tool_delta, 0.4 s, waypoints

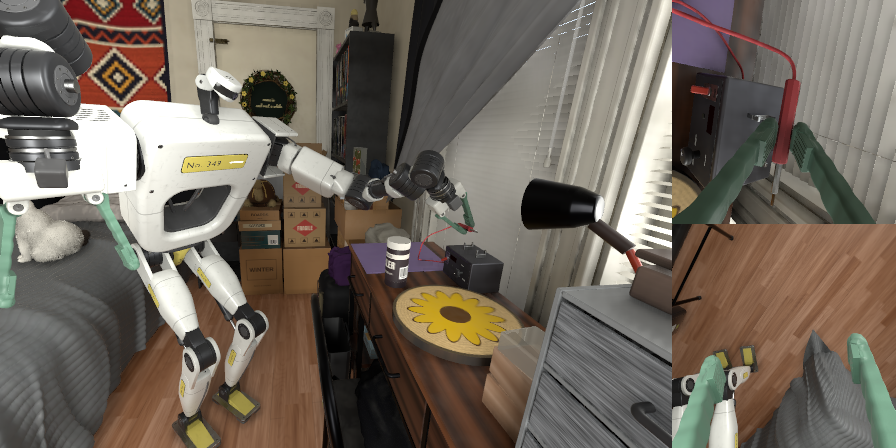R -361 204 389, 0 100 0, -60 0 -80, 124. L 395 260 877, 63 70 33, 71 -70 12, 14. Camera 1225, 1 29 96, 100 -3 0

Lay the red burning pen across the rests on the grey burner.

R500500500500500500500 L476497519511520508494
